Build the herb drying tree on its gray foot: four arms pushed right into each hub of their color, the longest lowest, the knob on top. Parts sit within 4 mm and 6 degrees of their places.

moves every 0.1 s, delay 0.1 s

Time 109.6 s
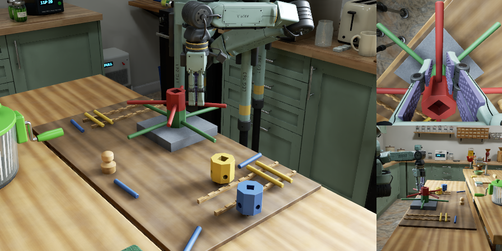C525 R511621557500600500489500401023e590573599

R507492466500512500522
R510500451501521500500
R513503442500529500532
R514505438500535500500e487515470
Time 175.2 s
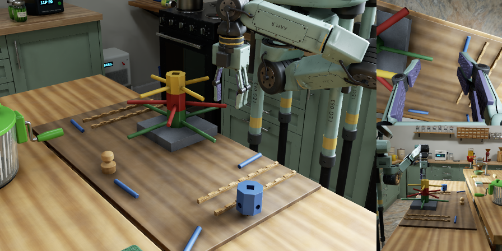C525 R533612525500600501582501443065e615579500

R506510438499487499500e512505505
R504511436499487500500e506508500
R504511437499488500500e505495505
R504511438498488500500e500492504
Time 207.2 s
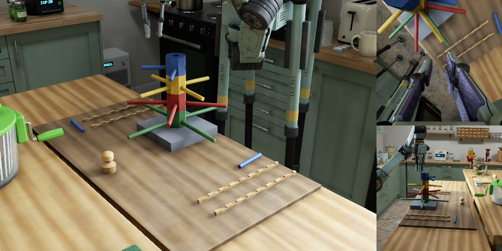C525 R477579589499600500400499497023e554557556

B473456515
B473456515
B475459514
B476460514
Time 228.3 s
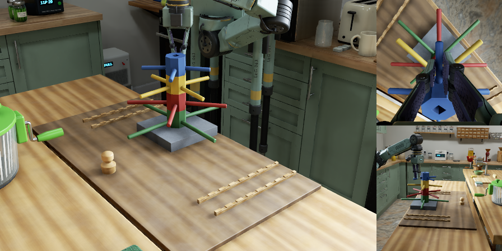C525 R497596574500600496599500490011e575572605

hold
hold
hold
hold
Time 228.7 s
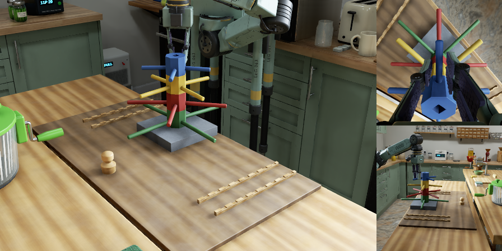C525 R497596574500600496599500490023e575572605

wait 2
R500489500
R500477500
R500467500
R500465500
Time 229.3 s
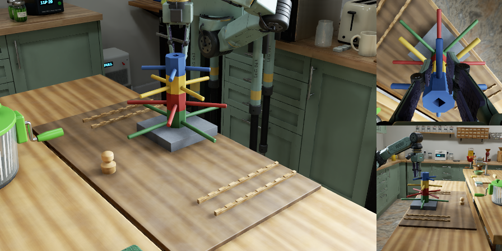C525 R497590574499600496599500490023e572568606

R500471500e491481507
R500481501e495484508
R500492500e498491505
hold
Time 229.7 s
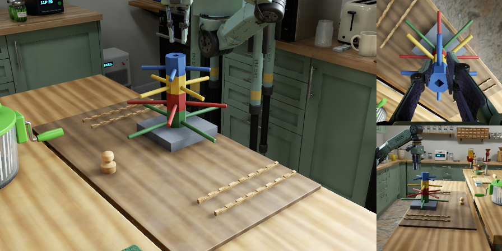C525 R497580574500600496599500490023e570563608

hold
R500500500
B501501500
B507504500
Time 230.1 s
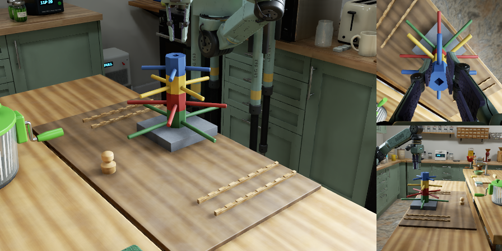C525 R497579574500600496599500490023e570562608

B519511500
B533518500
B545525500
B550528501
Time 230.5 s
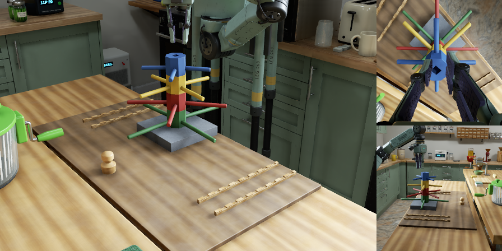C525 R498579564500600496599500490023e571562600

B552529501
B549527500
B542523500
B530517500
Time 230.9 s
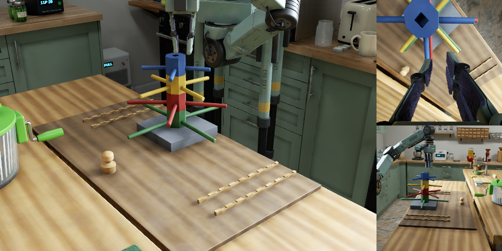C525 R501579539500600496599500490023e574562576

B517510500
hold
hold
hold
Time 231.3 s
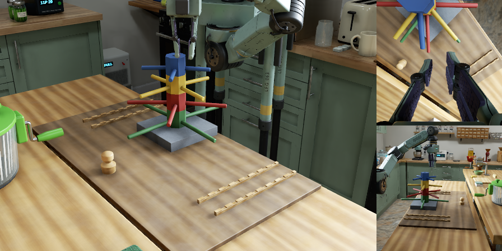C525 R502579532500600496599500490023e575562566

hold
hold
hold
hold
R493507496500501500500
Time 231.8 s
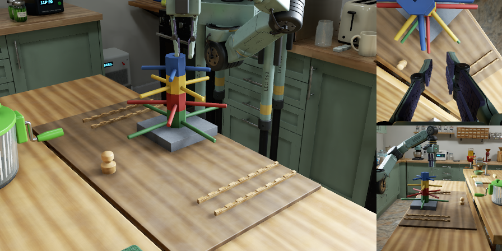C525 R502579533500600496599500490023e575562567

R485515492499503501509
R475524486497506502500
R468531482496509503518
R463537479495512503500
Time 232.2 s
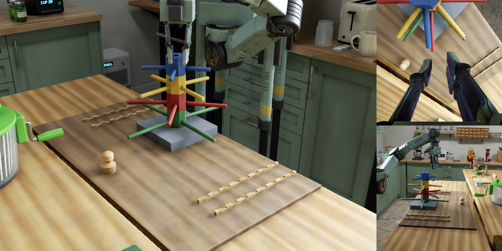C525 R497584529498600494599501486027e572564563

R462539478494514503515
R461538478493515503500
R460539478493516504507
R460539478493516503500
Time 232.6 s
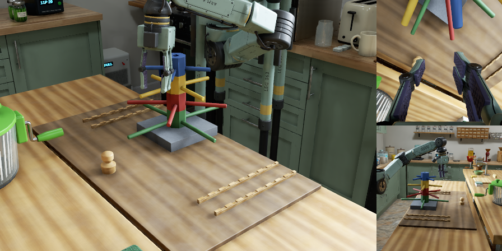C525 R481600521493599488594503467050e565573555

R461540478492515503500
R462538478492514503500
R465537480493512502500
R470534482495509502500
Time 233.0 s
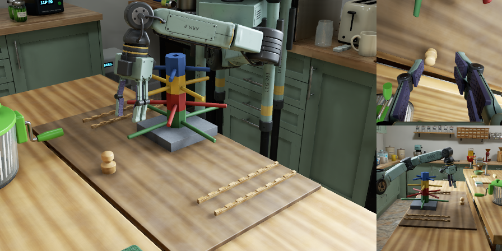C525 R464617512486597480585502447052e556582549

R475530485496507501500
R486521490
R493514494
R498506498
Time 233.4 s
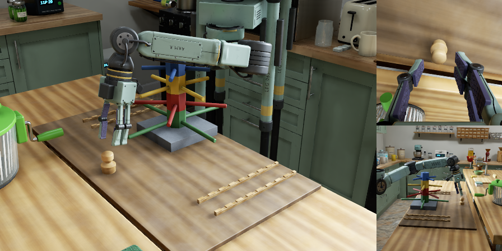C525 R454630505483596477579500438051e549589546

R500502499
hold
hold
R499504499500500501500
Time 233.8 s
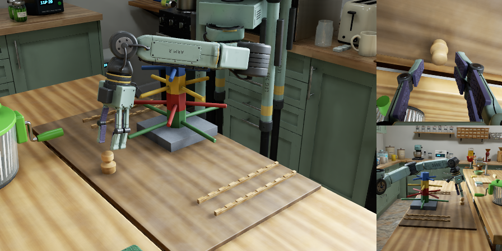C525 R454631505482596477579500439051e549590546

R499508499
R498513497
R497516496
R497517496
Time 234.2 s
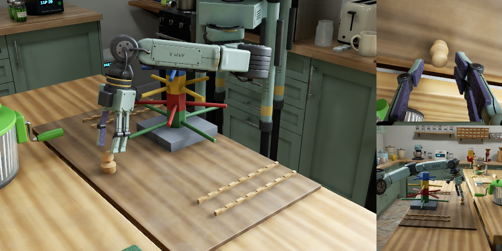C525 R453635504482596477579500439051e549592545

R497514497
R498510498
R499505499
R500502499
